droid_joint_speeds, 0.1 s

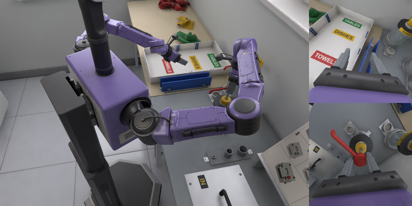R joints 110 43 77 89 70 111 -114, 545 -204 257, -2 1 -100, 85 53 -1, 36. L joints 88 58 81 122 17 68 54, 575 168 178, 76 -12 -64, -16 -99 0, 62. Torso joints 763. Base. Camera -161 -609 962, 39 55 -74, 82 -57 0

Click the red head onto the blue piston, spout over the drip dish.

[-0.01, -0.01, 0.00, -0.02, 0.00, -0.01, 0.00, 0.73, 0.00, 0.00, 0.00, 0.00, 0.00, -0.01, 0.00, 0.34, 0.000, 0.000, 0.000, 0.00]
